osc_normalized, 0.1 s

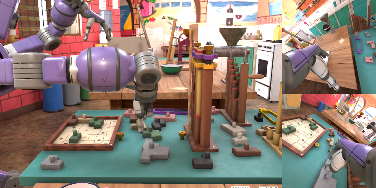R 515 -504 837, -1 1 -100, 46 89 0, 14, tips 15 26 124, 15 67 125, 6 44 74, -10 40 66. L 579 49 1094, 0 0 -100, -100 0 0, 96, tips 15 12 123, 21 -106 124, 4 -106 125, -13 -107 122. Base. Camera 137 -1226 1128, 45 86 -22, 88 -47 -1

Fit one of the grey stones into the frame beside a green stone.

[0.025, -0.064, -0.022, -0.002, 0.002, -0.106, 0.70, 0.000, 0.000, 0.000, 0.000, 0.000, 0.000, 0.000, 0.000, 0.000, 0.000, 0.000, 0.000, 0.000, 0.000, 0.000, 0.000, 0.000, 0.000, -1.00, 0.000, 0.000, 0.000, 0.000, 0.000, 0.000, 0.000, 0.000, 0.000, 0.000, 0.000, 0.000, 0.000, 0.000, 0.000]
